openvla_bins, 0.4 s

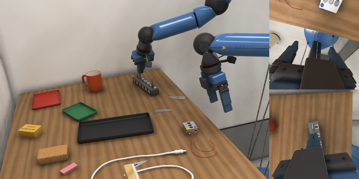R 27 -94 1573, -11 62 77, 91 -25 33, 1. L 301 48 1146, 32 89 34, -23 -27 93, 94. Base. Camera 628, -11 -91 -40

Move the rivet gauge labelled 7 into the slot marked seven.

129 135 131 128 128 128 0 128 128 128 128 128 128 255 128 128 128
